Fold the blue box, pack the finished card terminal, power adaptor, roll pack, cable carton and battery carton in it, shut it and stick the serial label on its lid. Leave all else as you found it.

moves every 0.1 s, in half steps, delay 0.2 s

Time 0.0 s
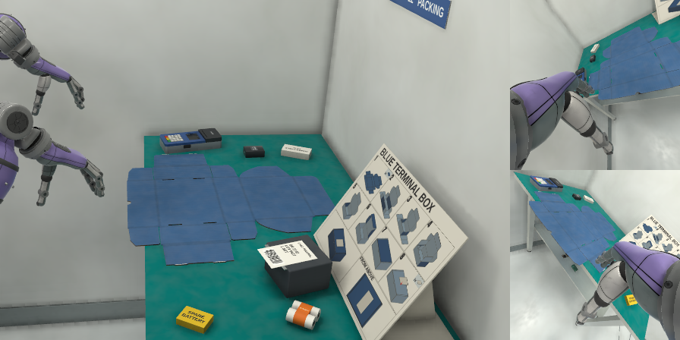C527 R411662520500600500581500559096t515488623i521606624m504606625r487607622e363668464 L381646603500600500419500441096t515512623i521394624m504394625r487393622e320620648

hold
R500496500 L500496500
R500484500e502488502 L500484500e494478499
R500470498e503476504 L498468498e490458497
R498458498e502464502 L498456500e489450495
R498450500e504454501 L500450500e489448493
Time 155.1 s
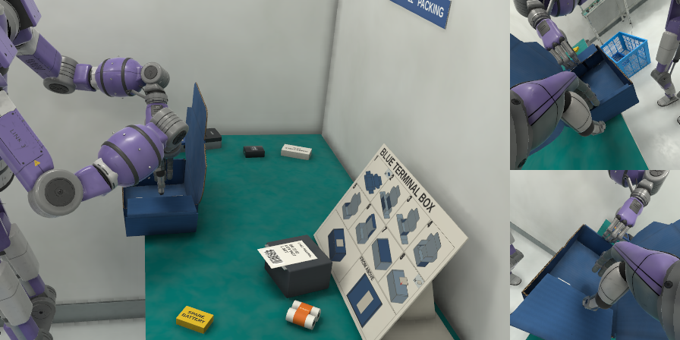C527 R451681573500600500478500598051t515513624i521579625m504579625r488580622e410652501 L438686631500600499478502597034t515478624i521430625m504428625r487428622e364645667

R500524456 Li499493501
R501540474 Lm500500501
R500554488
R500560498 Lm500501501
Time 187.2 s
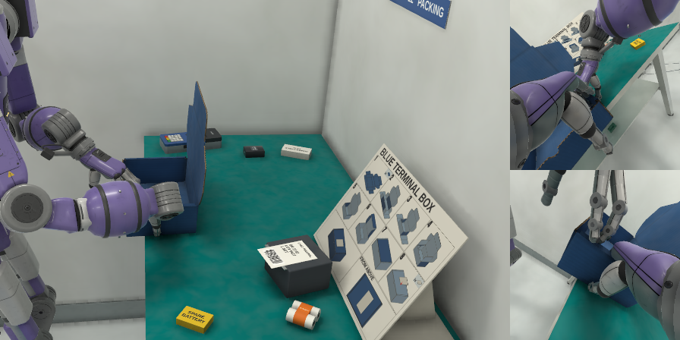C527 R452707560496598521480478595006t515540624i518560626m504561625r487561622e399656493 L426689560518598494405519523096t515512623i521396625m504394625r487393621e350667626

hold
hold
hold
Rt500499500i500502500m500504500r500504500 Lm499502502
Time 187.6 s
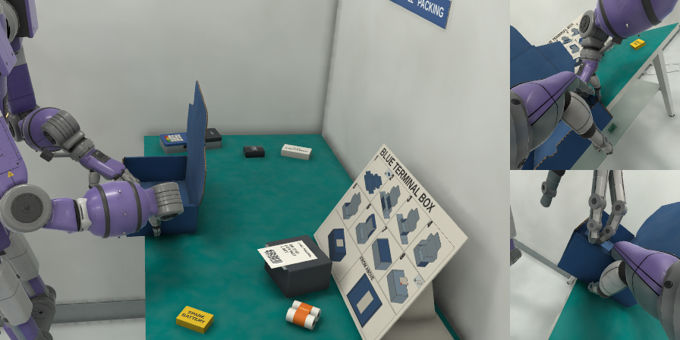C527 R452707559496598521480478595006t515540624i518560626m504561625r487561622e399656493 L426689560519598494405520523096t515512623i521396625m504393625r487393621e350667626

Rt500499500i500503500m500506500r500507500
Rt501500500i499504500m500508500r500508500
Rt500501500i500502500m500502500r500502500
Rt500501500i500499500m500498500r500498500
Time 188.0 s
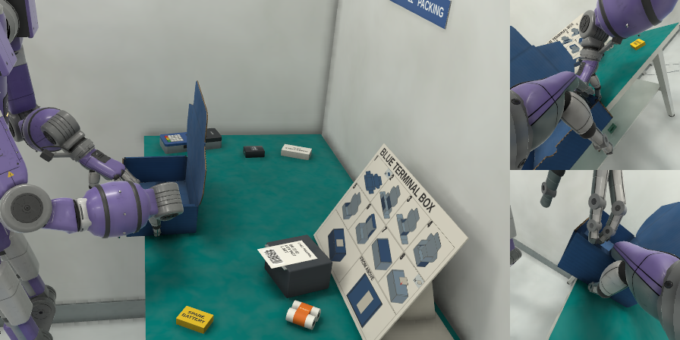C527 R451707560495598522480478595009t515539624i518562626m504565625r487565622e399656493 L426689560519598494405520523096t515512623i521396625m504393625r487393621e349667626

Rm500496500r500496500 Lm500502502
Ri500498500r500497500
hold
Rm500499500
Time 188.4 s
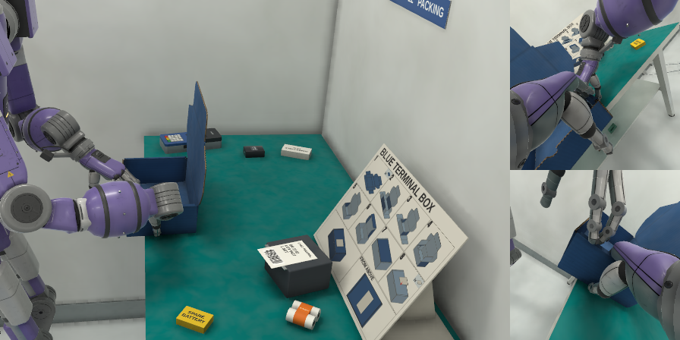C527 R451707560495598522480478595009t514539624i517562626m504564625r487564622e399656493 L426689560519598494405520523096t515512623i521396625m503393625r487393621e349667626

Ri500499500
Lm501502502
hold
hold
L502512502
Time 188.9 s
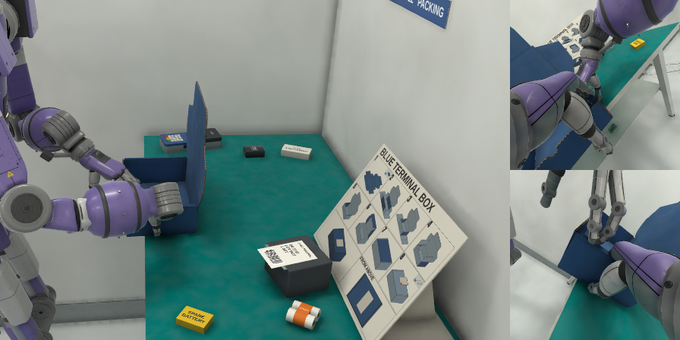C527 R451707560495598522480478595008t514539624i517561626m504564625r487564622e399656493 L426689560519598494405520523096t515512623i521396625m504393625r487393621e349667626

Ri500501500 L502506502
L502502500
L500496500
L500492500
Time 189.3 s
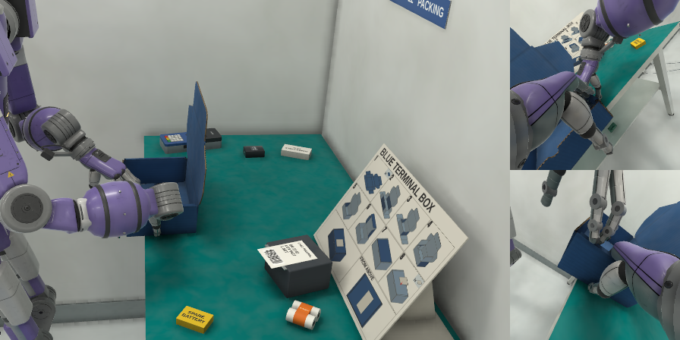C527 R451707560495598522480478595008t515539624i517562626m504564625r487564622e399656493 L426689560517598495404518523096t515512623i521396625m504394626r487393621e350668626

Rt500501500 L502488500
Ri500499500 Lm500499499
Ri500498500
Ri500497499 L500500500
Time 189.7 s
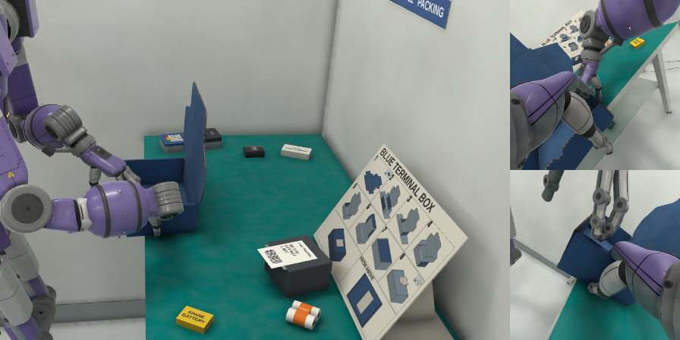C527 R452707560496598521480478596009t515539624i517562626m504564625r487564622e399656493 L426687560515599495404515523096t515512623i521396625m504395627r487393621e352668625

Ri500497499 Lm500499499
Rt500501500i499506500m500508501r500508500
Rt500501500i499509500m500509501r500510500
Rt500500499i499509500
Rt500500499i498510500
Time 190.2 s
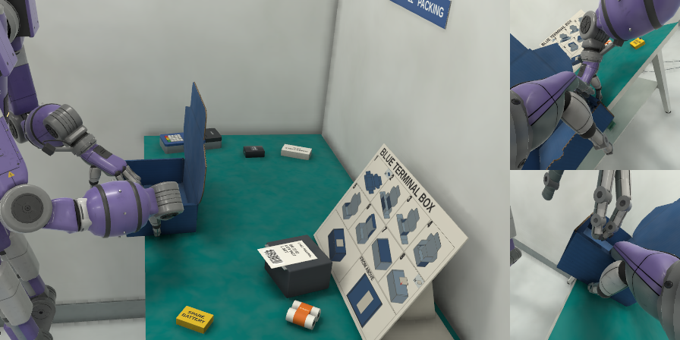C527 R452707560496598521480478596011t515539624i517564626m504567625r487567622e399656493 L425687560515599495404515523096t515512623i521396625m504394625r487393621e352668625

Rt500499500i498512500
Rt500500501i499511501
Ri500507501
Ri501497501
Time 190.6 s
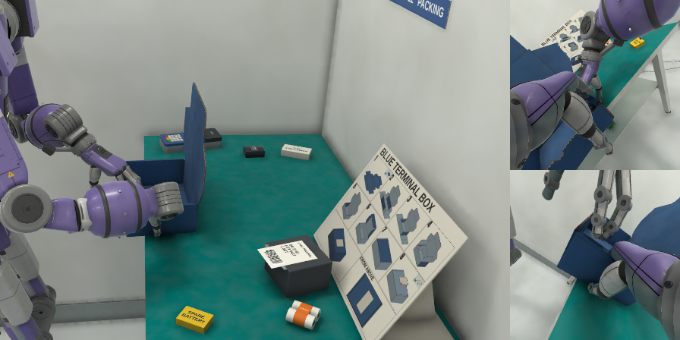C527 R452707560495598521480478595021t515539623i515576626m504574626r487573622e399656493 L426687560515599495404515523096t515512623i521396625m504394625r487393621e352668625

Ri501492500
Ri500490500
Ri500487499
Ri500487498
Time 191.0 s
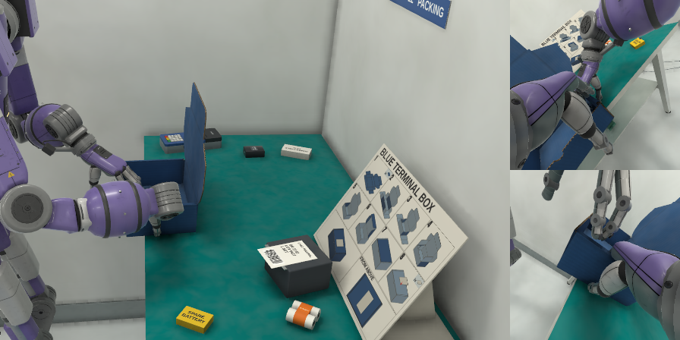C527 R452707560495598521480478595019t515539624i517573627m504573626r487573622e399656493 L425687560514599495404515523096t515512623i521396625m504394625r487393621e352668625

hold
Ri500499499
Ri500508500
Ri501509500
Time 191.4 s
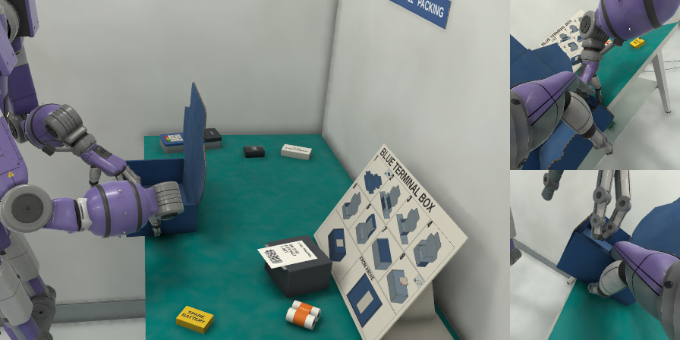C527 R452707560495598521480478596013t515539624i516562625m504573626r487573622e399656493 L425687560514599495404515523096t515512623i521396625m504394625r487393621e352668625

Ri501512501 L499496506500496500500t500497501i500504501m500504500r500504500
Ri501514501 L497486523501486504500t500491502i500510501m500510500r500509500
L497480539501476506500t500490501i500511500m500512500r500513500
Ri499503501 L498482547503474506500t500488501m500512500r500513500
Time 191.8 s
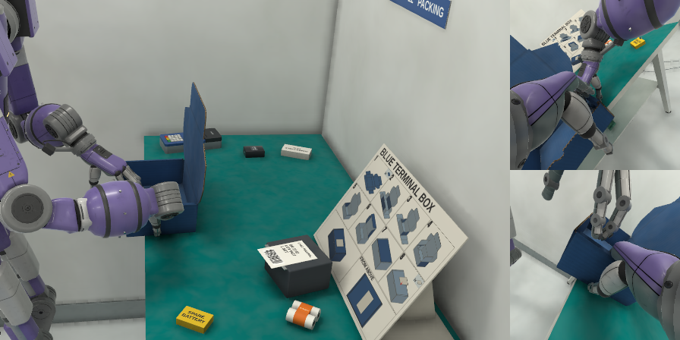C527 R452707560495598521480478595019t515539624i517573626m504573626r487573622e399656493 L425686561514599496403515521096t515511623i520399626m504396625r487395621e351668624

Ri499494501 L496490549503474506500t500489500i501507499m500512500r500513500e492500501
Ri499491500 L497498555501474506500t500489500i501510500m500512500r500511500
Ri499486499 L500506559501476504500t500490500i500505500m500505500r500506500
Ri500484497 L500514559501476504500t500496500i500505500m500504500r500504500
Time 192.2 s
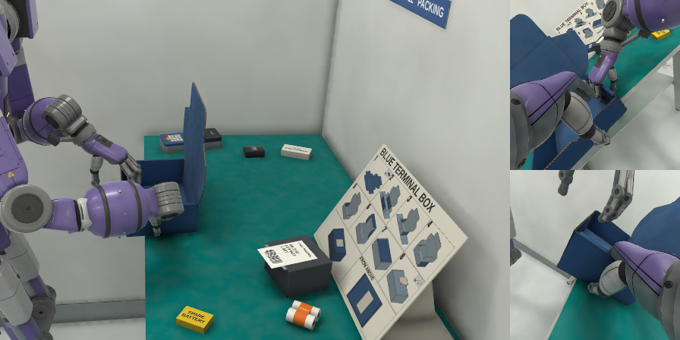C527 R452707560495598522480478595020t515539624i517576627m504573626r487573622e399656493 L424683573510600499400510499067t515495625i521413625m504413625r487413621e348668625

Ri500485497 L499522555501478504500t500497500
Ri500492498 L500528544501482504500t500496500i500504500m500503500
Ri500503500 L500538532501486504500t500501500i500501500m500501500
Ri500513502 L503550520500490502500t500496500i500503500m500502500e488498514
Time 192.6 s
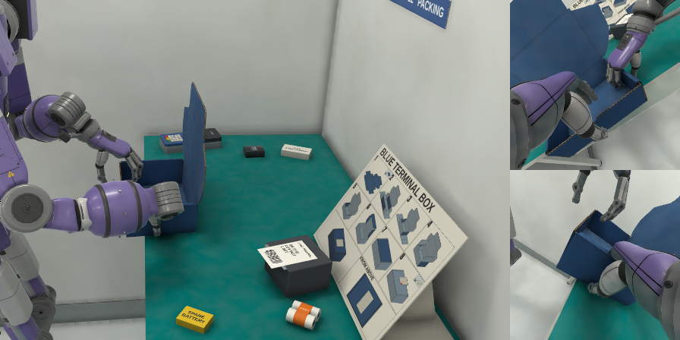C527 R452707560495598521480478596013t515539624i516561625m504573626r487573622e399656493 L424687585507600500402507483056t515489625i521418625m504417625r487417621e343667628

Ri501516503 L504552514500494502500t500501500i500499500m499500500
Ri502518502 L503528506
Ri502516501 Lm500499500
Ri501507500
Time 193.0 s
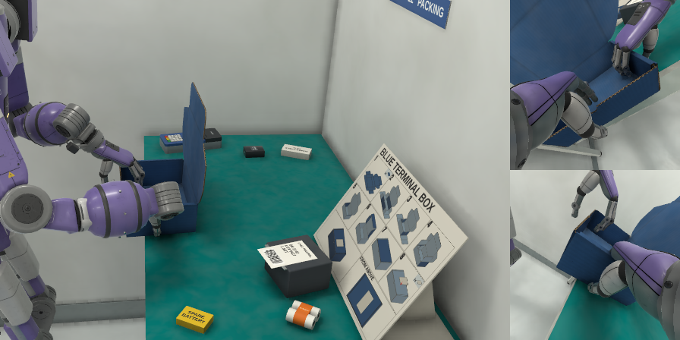C527 R452707560495598521480478596019t515539624i517574627m504573626r487573622e399656493 L424696588505600501403505478054t515488625i521419625m504418625r487417621e341667630

Ri499495500
R498502500i498488499
R497494496i498487499
R499484492i499485498
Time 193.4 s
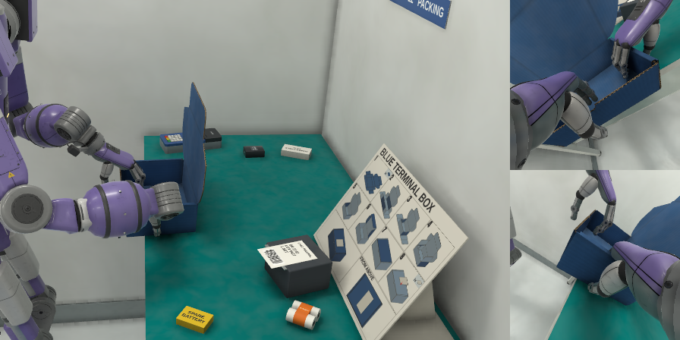C527 R452707560495598521480478595022t515539624i518581628m504573626r487573622e399656493 L424696588505600501403505478056t515489625i521418625m504418625r487417621e341667630

R501476492i500484497
R501476496i500486497
R500474500i500495498
R500476502i500505501
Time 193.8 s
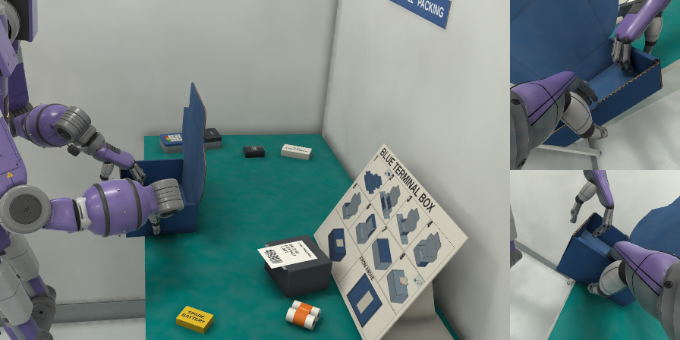C527 R451703558495598521480478595013t515539624i516561625m504572626r487573622e399656491 L424696588505600501403505478056t515489625i521418625m504418625r487417621e341667630

Ri501515502
Ri503518503
Ri501509501
Ri500499500
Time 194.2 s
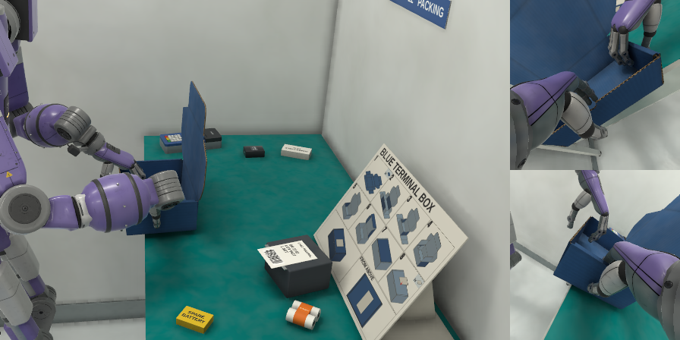C527 R452699558495598521480478595018t515538624i516569626m504573626r487573622e399655490 L424696588505600501403505478056t515489625i521418625m504418625r487417621e341667630

hold
Ri499496500
hold
Ri499498500
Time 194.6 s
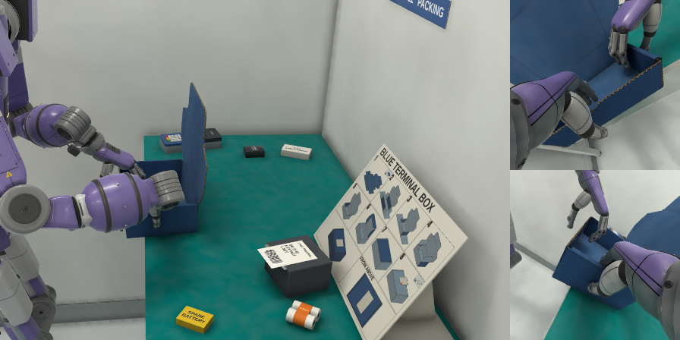C527 R452699558495598522480478595019t515538624i517573627m504573626r487573622e399655490 L424696588505600501403505478056t515489625i521418625m504418625r487417621e341667630

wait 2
R500486502 L500502498t500496500i500504500m500505500r500505500
R500470502 L497502496i500505500
R500464500 Lt500496500i500505500m500505500r500505500
R500466498 Lt500496500i500505500m500505500r500505500
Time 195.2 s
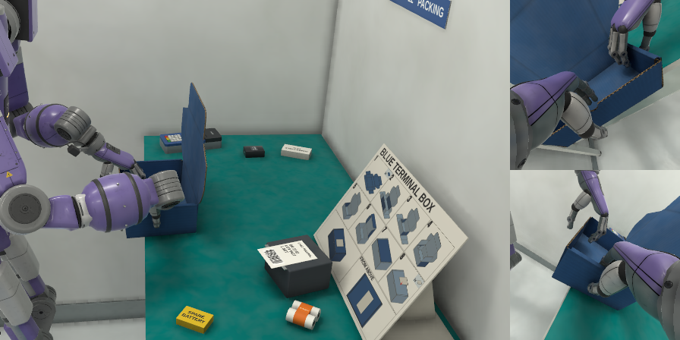C527 R452697559495598522480478595018t515538625i516571627m504572626r487573622e399655489 L424697588505600501403505478053t515487625i521419625m504420625r487419621e341667630

R500464500 Lt500496500i500505500m500505500r500505500
R500464500i501500500 Lt500496500i500505500m500505500r500505500
R502464498i502501500 Lt500496500i500505500m500505500r500505500
R503464496 Lt500495500i500505500m500505500r500504500
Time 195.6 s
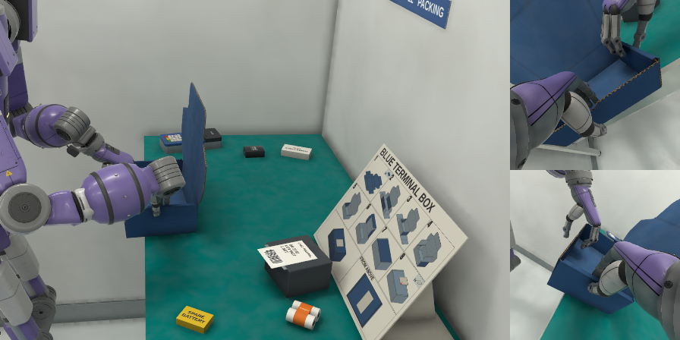C527 R451688559495598522480478595018t515538624i516571627m504572626r487573622e401653487 L424697588505600501403505478040t515482625i521427625m504427625r487426621e341667630

R503466492i502502500 Lt500495500i500505500m500505500r500504500
R503468492i502503500 Lt500495500i500505500m500505500r500504500
R501480496 Lt500495500i500505500m500505500r500504500
Ri502502500 Lt500494500i500505500m500505500r500504500
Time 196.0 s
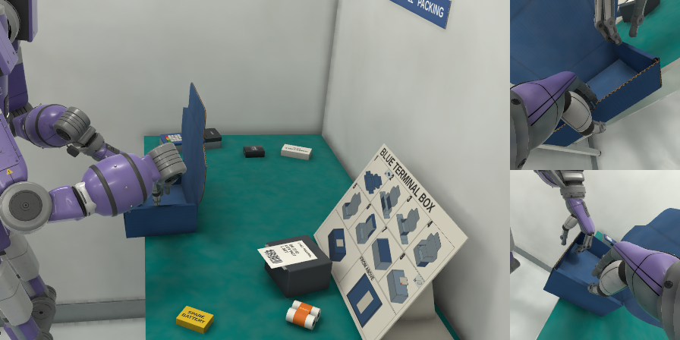C527 R452681557495598522480478595019t515539624i519572627m504573626r487573622e402651485 L424697587505600501403505478029t515477625i521433625m504433625r487431621e341667630

Lt500494500i500505500m500505500r500504500
Ri501500499 Lt500494500i500505500m500505500r500504500
Lt500495500i500506500m500505500r500504500
Ri500499499 Lt500494500i500506500m500505500r500504500
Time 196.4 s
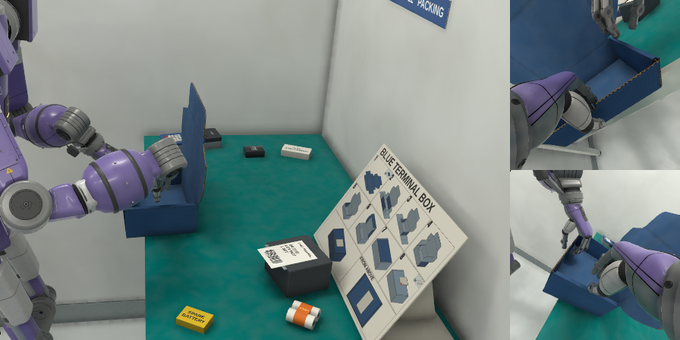C527 R452680557495598522480478595020t515539624i521574627m504573626r487573622e403651485 L424697588505600501403505478018t515471625i521438626m504438626r487436621e341667630

Lt500494500i500506500m500505500r500504500
Ri500499500 Lt500494500i500506500m500506500r500504500
R500500498t500492500i500493500m500494500r500493500 Lt500494500i500506500m500506500r500504500
R503490475498506498500t500483500i500498500m500499500r500499500 Lt500494500r500505500
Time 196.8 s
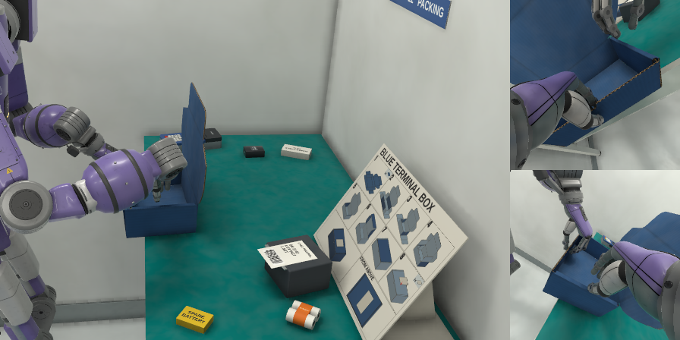C527 R452680557495598522480478595019t515539624i521573626m504573626r487573622e403651485 L424697588505600501403505478003t515463625i521445626m504445626r487441621e341667630

R509478444496510497500t500479500i500505500m500506500r500505500 L500500500t500496498i500504498m500501499r500507500
R510470426495512495500t500478500i500514500m500514500r500512500 Lt501488495i499507497m500502498r500509500
R512466422495514495500t500480500i500517500m500517500r501514500 Lt502481492i499511495m500505497
R514470424493514495500t500481500i500518500m500518500r501517500 L510500503t502479491i499512495m500506497r501503499
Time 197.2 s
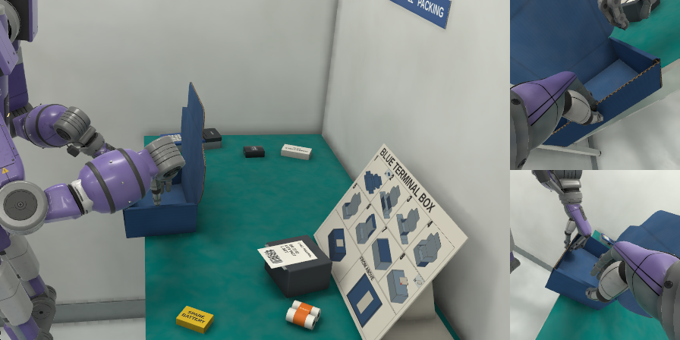C527 R454677549498598520484480597037t515522625i521573626m504574626r487574622e400648478 L424696588505600500403505478000t515462625i521447626m504447626r487447622e341667630

R515476429493512495500t500483500i500516500m500516500r500518499e481478464 L521498505i499512495r501505498
R517482429493514495500m500511499 L533498508t502479491
R517486427493514495500i500505499 L540500509r500503498
R518486425493514495500r500502500 L544502510r501503498
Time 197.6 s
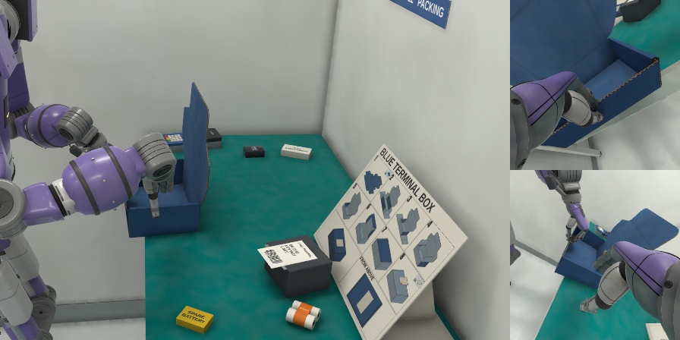C527 R457670530505599515495486599085t515497625i521597626m504597626r487597622e395642469 L428696588505600501403505478000t516461624i522448626m504449625r487450622e344667629

R519484429493514495500 L546500510
R521486429493516493500 L554500511
R523486428493516493500 L558500513
R526486424493514495500 L560500512
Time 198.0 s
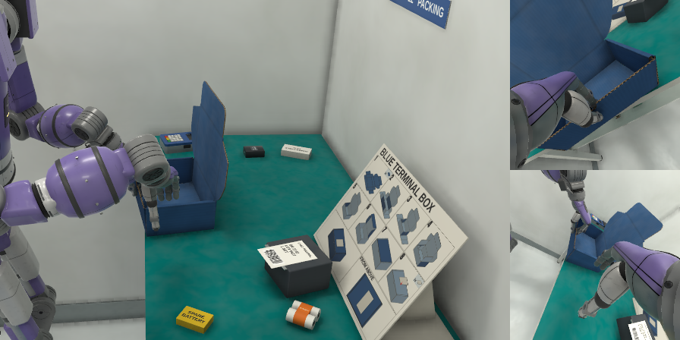C527 R461667516510599510504490599088t515496625i521598625m504598625r487599621e391637462 L437697590505600501403505478000t516461624i522448626m504449625r488450621e352667628

R527488426495514495500 L560498510e555490507
R529492426493514495500 L560498510e563484522
R529498428493516495500 L556500513t501480492i498513495m501504498r500501499
R531498429493516495500 L554498513
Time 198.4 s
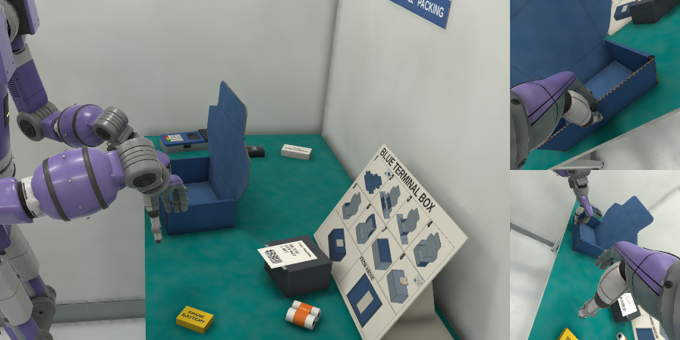C527 R467664499516599504516493599088t515496625i521598625m504599625r487599621e390632458 L450697593505600501403505478000t516461624i522448626m504449625r488451621e364665630

R531494431493514493500 L552496511
R535492431493514493500 L550498510e543482508
R539494430493514495500 L545500508e547476518
R541494430493516495500 L540500509
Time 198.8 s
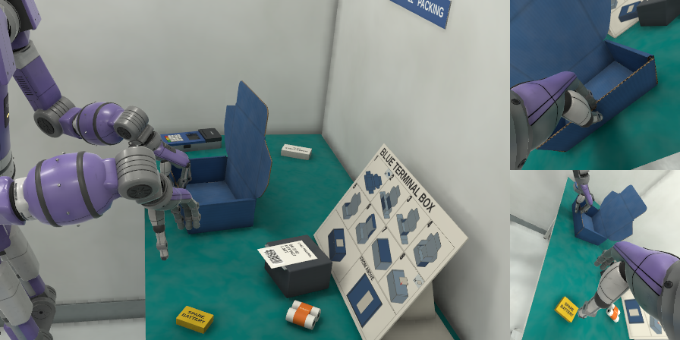C527 R475663481520598497528497596088t515496625i521598625m504599625r487599621e390629456 L463696595505600500403505478000t516461624i521448626m505449625r488450621e374662630

R540496432493516493500 L529500506
R525500456 L516498502
R508500485498504498500
hold
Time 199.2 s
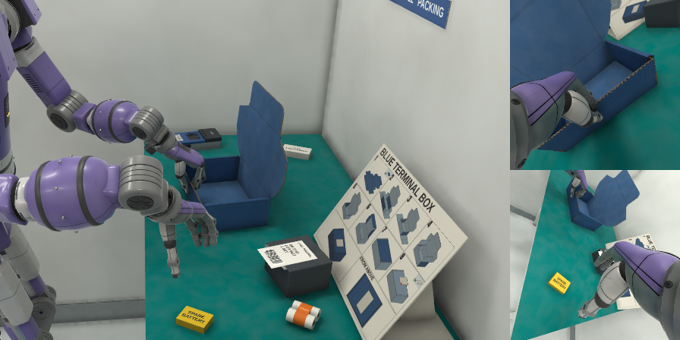C527 R483662468523597491537500593088t515496625i521598625m504599625r487599621e395626456 L470696597505600501403505478000t516461624i521448626m505449625r488450621e380659631

hold
R500500500 Lt500483493i499511495m500503498r500501500
Lt500493497i500505498m500501499
Lt500501500i500499500m500499500r500499500
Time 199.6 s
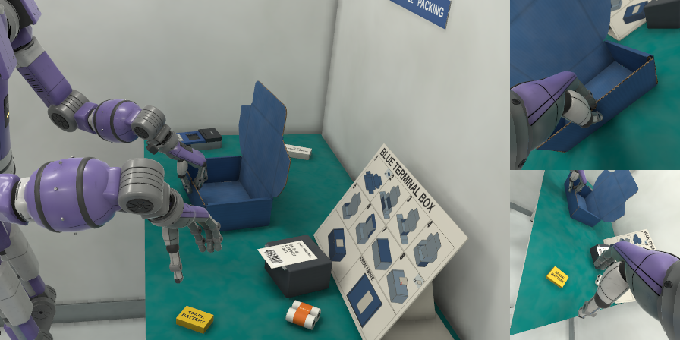C527 R483662467524597490538500593088t515496625i521598625m504599625r487599621e394626456 L470696597505600501403505478000t516461624i520447626m505448625r487450621e380659631

Lt500501500i500499500m500499500
Lt500501500i500498500m500498500r500498500
Lt500502500i500498500m500498500r500497500
Lt500504500i500495500m500495500r500494500
Lt500510500i500489500m500489501r500488500
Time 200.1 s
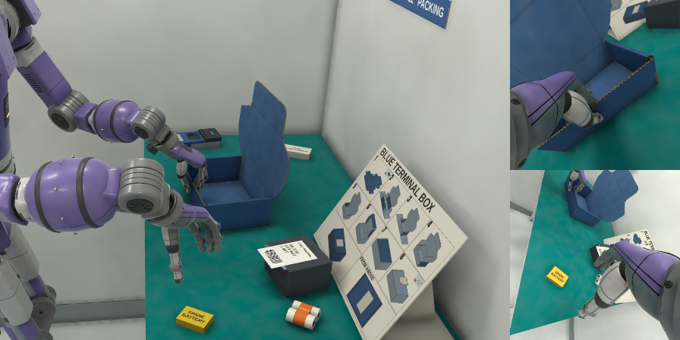C527 R483662467524597490538500593088t515496625i521598625m504599625r487599622e394626456 L470696597505600501403505478003t516463624i521445626m505446625r487448621e380659631

Lt499514500i500485499m500485500r500484500
Lt499517500i500483499m500485500r500481501
Lt499518500i500482500m500484500r500481501
Lt500518500i500482500m500481500r500485501
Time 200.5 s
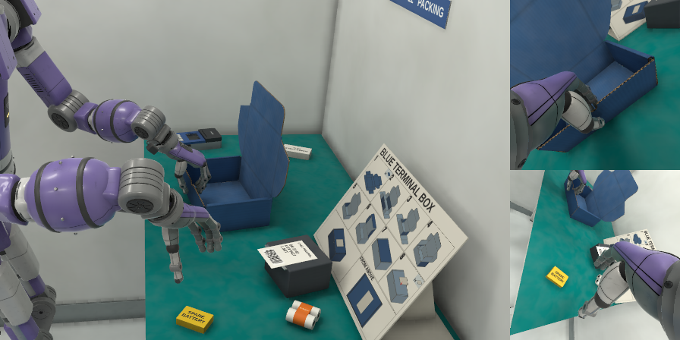C527 R483662467524597490538500593088t515496625i521598625m504599625r487599621e394626456 L470696597505600501403505478035t515479624i521428625m504430625r487429622e380659631

Lt500519500i500482500m500480500r500484500
Lt500519500i500483500m500480500r500481500
Lt500518498i500483499m500481500r500482499
Lt500517495i500483496m500482498r500480498
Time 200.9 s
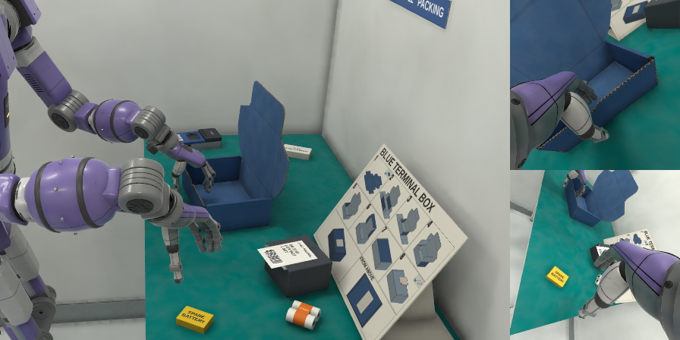C527 R483662467524597490538500593088t515496625i521598625m504599625r487599621e394626456 L470696597505600501403505478077t515500625i521408626m504409625r487410622e380659631

Lt500512495i500487496m500486497r500485497
Lt500507497
Lr500496498
hold
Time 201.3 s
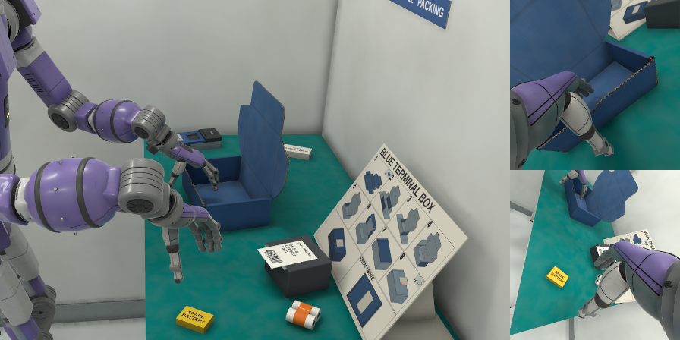C527 R483662467524597490538500593088t515496625i521598625m504599625r487599621e394626456 L470696597505600501403505478096t515517620i521390622m504390623r487390620e380659631

L500498500
L500472500500498500500
L502436502500496500500e524484513
L499424510500488502500e533474524
L493434523499478504500
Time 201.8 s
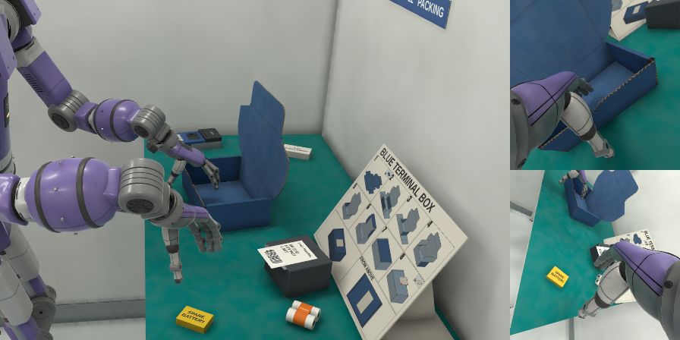C527 R483662467524597490538500593088t515496625i521598625m504599625r487599621e394626456 L470689597505600500403505477096t515517620i521389622m504389623r487388619e382657632

L488454532496472503500
L485476536496470501500
L482488545498470500500
L480490551498470500500
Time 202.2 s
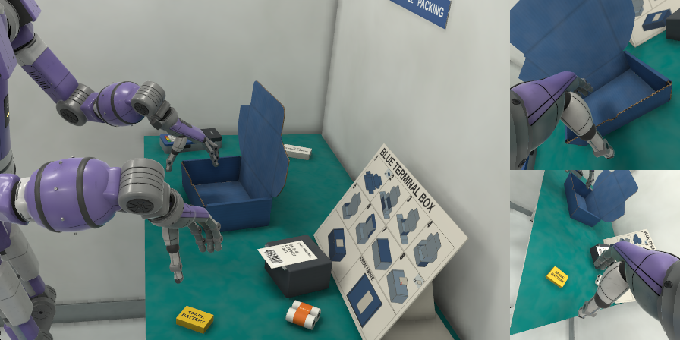C527 R483662467524597490538500593088t515496625i521598625m504599625r487599621e394626456 L468679602504600499408504461096t515517620i521389622m504389623r487388619e384655634

L479492557496468501500
L478492565496468499500
L477494568498470498500
L476496566498470500500
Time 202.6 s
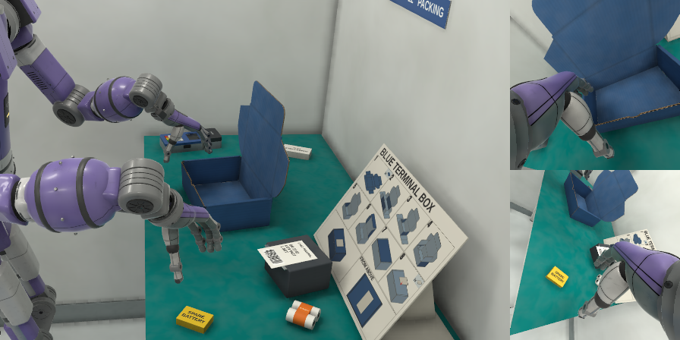C527 R483662467524597490538500593088t515496625i521598625m504599625r487599621e394626456 L464677614505600497420502440096t515517620i521389622m504389623r487388619e380657637

L477498572498468500500
L479498573498468500500
L479500571496468499500
L481500567496470499500
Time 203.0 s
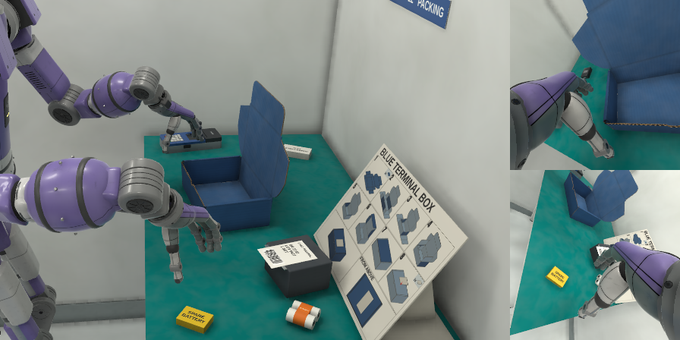C527 R483662467524597490538500593088t515496625i521598625m504599625r487599621e394626456 L459676629506600496437501423096t515517620i521389622m504389623r487388619e375658640

L483500567498470498500
L486498564500468498500
L490500562500468498500
L494502561502470498500e502494512
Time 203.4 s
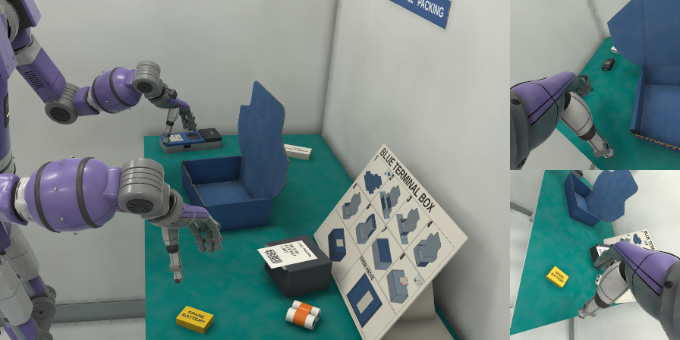C527 R483662467524597490538500593088t515496625i521598625m504599625r487599622e394626456 L454676646509599495459500409096t515517620i521389622m504389623r487388619e373658643

L498502563502470498500
L503502566499468496500
L505504566499470496500
L507504568502470498500
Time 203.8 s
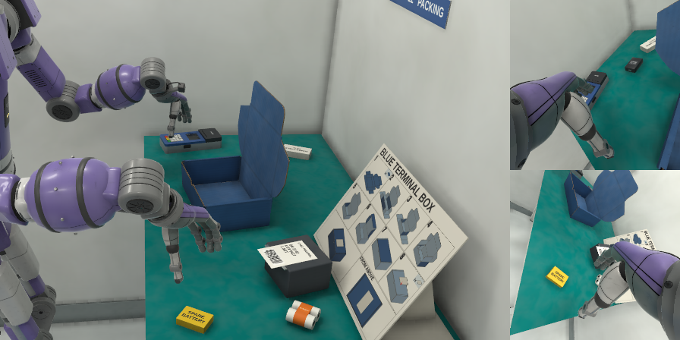C527 R483662467524597490538500593088t515496625i521598625m504599625r487599621e394626456 L454676661512599498483500402096t515517620i521389622m504389623r487388619e374656645

L509504565502468498500
L508504563499468496500
L506504562501470496500e522482513
L504504564501470496500
